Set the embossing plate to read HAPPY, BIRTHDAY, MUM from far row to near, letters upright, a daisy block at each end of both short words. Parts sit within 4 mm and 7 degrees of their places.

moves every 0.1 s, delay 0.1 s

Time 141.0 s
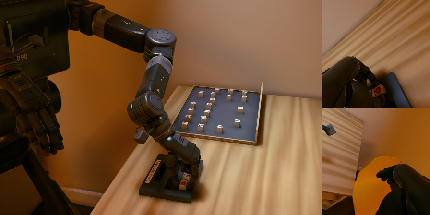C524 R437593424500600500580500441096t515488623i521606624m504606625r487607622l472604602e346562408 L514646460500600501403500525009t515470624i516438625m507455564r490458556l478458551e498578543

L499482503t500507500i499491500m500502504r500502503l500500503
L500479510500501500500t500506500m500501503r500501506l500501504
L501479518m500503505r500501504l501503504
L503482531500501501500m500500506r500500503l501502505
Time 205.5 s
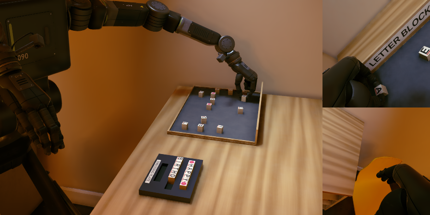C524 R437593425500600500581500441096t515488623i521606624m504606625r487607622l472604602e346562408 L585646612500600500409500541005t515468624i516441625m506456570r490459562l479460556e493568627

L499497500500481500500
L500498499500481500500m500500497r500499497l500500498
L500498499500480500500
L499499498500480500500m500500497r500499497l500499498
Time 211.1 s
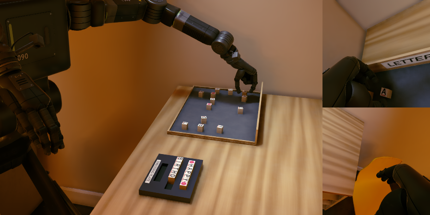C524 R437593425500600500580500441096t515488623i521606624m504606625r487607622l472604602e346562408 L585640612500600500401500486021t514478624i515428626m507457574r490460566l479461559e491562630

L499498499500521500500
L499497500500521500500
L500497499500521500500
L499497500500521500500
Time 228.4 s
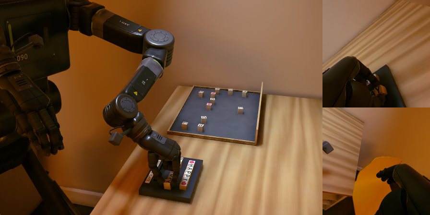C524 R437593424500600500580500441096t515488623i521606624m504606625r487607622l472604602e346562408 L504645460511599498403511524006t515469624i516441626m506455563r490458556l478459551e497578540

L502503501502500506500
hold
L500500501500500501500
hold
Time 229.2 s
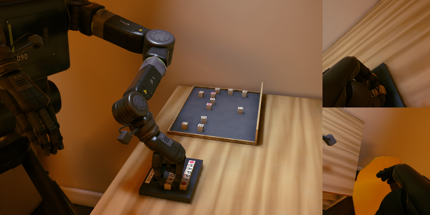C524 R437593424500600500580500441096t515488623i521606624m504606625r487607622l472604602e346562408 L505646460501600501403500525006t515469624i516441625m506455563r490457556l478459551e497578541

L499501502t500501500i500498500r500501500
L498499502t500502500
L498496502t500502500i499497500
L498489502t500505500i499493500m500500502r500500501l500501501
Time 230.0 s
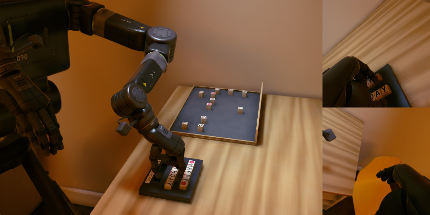C524 R436593424500600500580500441096t515488623i521606624m504606625r487607622l472604602e346562408 L505640462501600501403500525022t515478624i515427625m506456567r490460561l479460555e499576543

L513484540500502500500r500500502l500500502e518486540
L515490550i500501500r500500502e518490550
L517495555500502500500m500500502r500500502l500500502e515493555
L517499558r500500502l500500502e511495558
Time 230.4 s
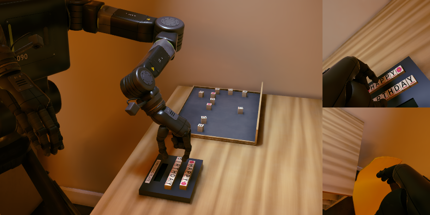C524 R437593424500600500581500441096t515488623i521606624m504606625r487607622l472604602e346562408 L510635478501600501404501526021t515478624i515427625m506457573r490460563l478460557e505571557

L518499559500502501500r500500502e507494561
L518499558e503492561
L518500558500502500500r500500501
L517499558
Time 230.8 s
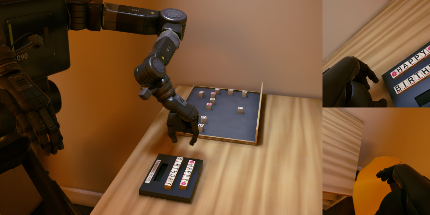C524 R437593424500600500580500441096t515488623i521606624m504606625r487607622l472604602e346562408 L517635500500600500404500529021t515478624i515428625m506457574r490460566l478460559e509568580

L517499559500502500500
L518499559
L518500558e481489557
L518499558500501500500
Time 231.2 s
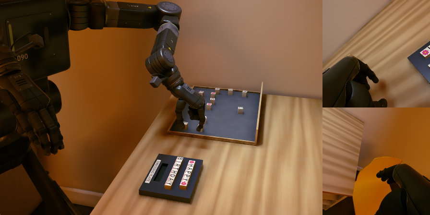C524 R437593424500600500581500441096t515488623i521606624m504606625r487607622l472604602e346562408 L524635522501600500405501531021t515478624i515428625m506457574r490460566l478460559e505566604

L518499558500502500500
L517499558
L517499557500502500500
L518499558
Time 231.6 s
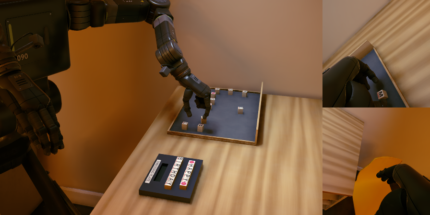C524 R437593424500600500580500441096t515488623i521606624m504606625r487607622l472604602e346562408 L531635545501600500406500533021t515478624i515428625m506457574r490460566l478460559e495562625

L518500557500502500500
L518499557
L517499557500502500500
L518499558
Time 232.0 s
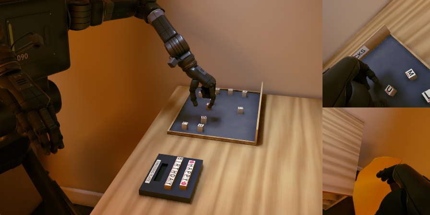C524 R437593425500600500580500441096t515488623i521606624m504606625r487607622l472604602e346562408 L538635567500600500406500535021t515478624i515428625m506457574r490460566l478460559e481559640

L518499557500501500500
L518499557500501500500e476496517
L518499557500502500500e478498513
L518499557500502500500
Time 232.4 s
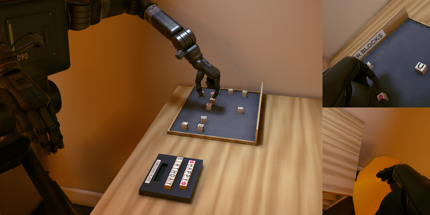C524 R437592425500600500580500441096t515488623i521606624m504606625r487607622l472604602e346562408 L544635589500600500407500537021t515478624i515428625m506457574r490460566l478460559e470557648

L518500556501502500500
L517505554501502500500
L515510548
L512510539500502500500
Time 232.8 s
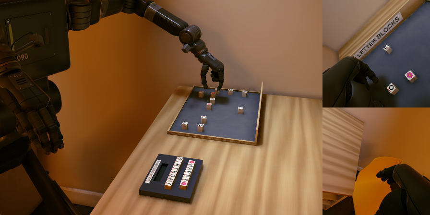C524 R437592425500600500580500441096t515488623i521606624m504606625r487607622l472604602e346562408 L551636611500600500408500539021t515478624i515428625m506457574r490460566l478460559e465556651

L509507527
L505503515
hold
hold
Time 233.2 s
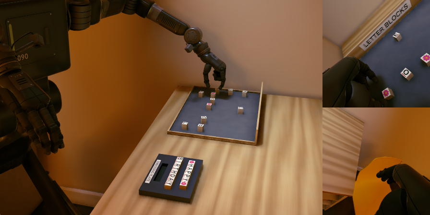C524 R437592425500600500581500441096t515488623i521606624m504606625r487607622l472604602e346562408 L554639621500600500409500540021t515478624i515428625m506457574r490460566l478460559e466556651

hold
hold
L499508498t500495500i500505500
L498517498
L498520498i500505500
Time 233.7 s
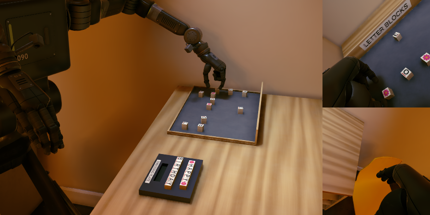C524 R437592425500600500580500441096t515488623i521606624m504606625r487607622l472604602e346562408 L554640621500600500408500540020t515478624i515429625m506457574r490460566l478460559e466556650

L500515498t500496500i500505500
L500508499i500505500
Lt500496500i500505500
Lt500496500i501505500
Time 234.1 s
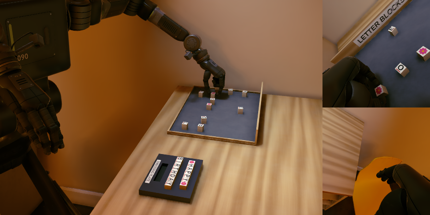C524 R437592425500600500580500441096t515488623i521606624m504606625r487607622l472604602e346562408 L554646621500600500409500540011t515472624i515435625m507457574r490460566l478460559e469557649

Lt500496500i501505500
Lt500496500i501505500
Lt500497499i500504499
L500495499t501492498i501508497m500500498r500500498l501500499
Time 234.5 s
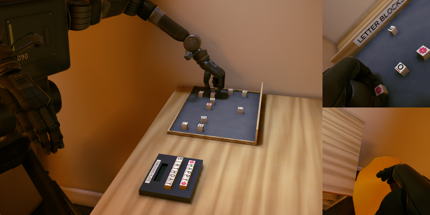C524 R437592425500600500580500441096t515488623i521606624m504606625r487607622l472604602e346562408 L554646621500600500409500540006t515469625i516439626m507457574r490460566l478460559e469557649

L499491497t501487496i502513495m500500497r500500497l501500497
L497483490t501486495i502513495m500500497
L493478482500499500500t501485495i502513495m500500497r500500497
L489475470m500500497r500500497l500500498e490498506
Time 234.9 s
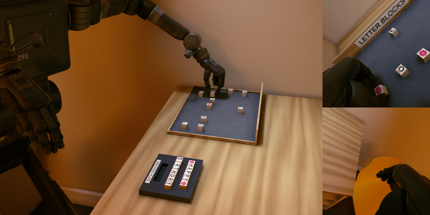C524 R437592425500600500580500441096t515488623i521606624m504606625r487607622l472604602e346562408 L554644620500600500409500540005t515468624i516441625m507457572r490460563l479460557e468557650

L485478461500499500500m500500497l501499498
L482485451500498500500m500500497r500500497l501499498
L479493447t502486496m500500497l500499498
L479497443500498500500m500500497r500499497l500500498
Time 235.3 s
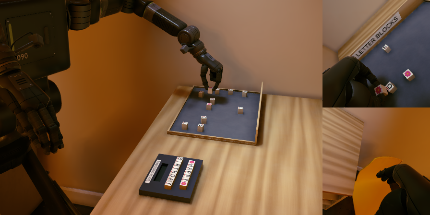C524 R436592425500600500580500441096t515488623i521606624m504606625r487607622l472604602e346562408 L548636606500600500408500539005t515468624i516441625m507456568r490460560l479460554e465555651

L479499443
L479499443m500500497r500499498l500499498
L478499442500499500500
L478499442500498501500
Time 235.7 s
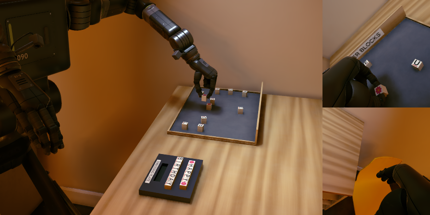C524 R437593425500600500580500441096t515488623i521606624m504606625r487607622l472604602e346562408 L540635584500600500407500537005t515468624i516441625m507456565r490459557l479459552e470556648

L478500443500498501500m500499499r499499499
L479500444500498500500
L478500443500498500500
L478499443r500498499e536507464
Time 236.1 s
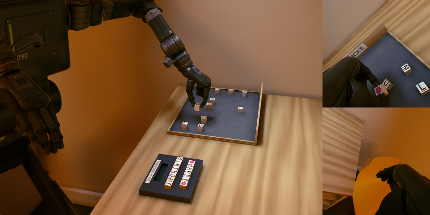C524 R437593425500600500580500441096t515488623i521606624m504606625r487607622l472604602e346562408 L532635563500600500406500535005t515468624i516441625m507455563r490458556l478458551e481559640

L478499443500499500500e536508458
L479498443500499500500e535508453
L478500444500498500500e533509448
L478499444500498500500e530509445
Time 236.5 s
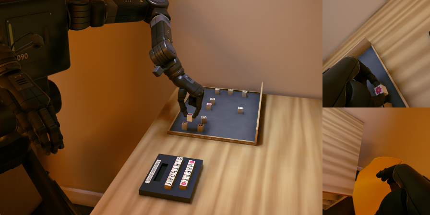C524 R437593425500600500580500441096t515488623i521606624m504606625r487607622l472604602e346562408 L523635541500600500406500533005t515468624i516441625m507455563r490457556l478458551e495563625

L478499444e526509441
L478499444500499500500e521510438
L478500444500498500500e517509437
L477501444499498499500e512510435
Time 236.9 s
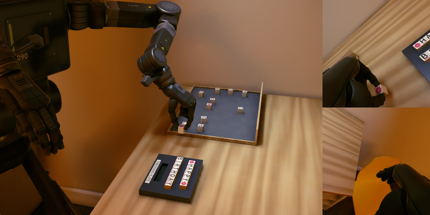C524 R437593424500600500580500441096t515488623i521606624m504606625r487607622l472604602e346562408 L515635519500600500405500531005t515468624i516441625m507455563r490457556l478458551e505566602

L478502445499499497500
L478504448498499493500
L479506454497499490500
L483507464496499488500e493514452
